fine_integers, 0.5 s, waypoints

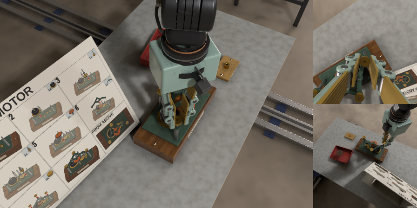R 899 393 156, 0 0 -100, 77 -64 0, 24. Camera 1309 573 834, -50 -30 -81, -51 86 0
89856,39269,15643,28429,13363,-20,2356

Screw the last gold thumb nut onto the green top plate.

89837,39287,14595,28424,13357,-4,1798
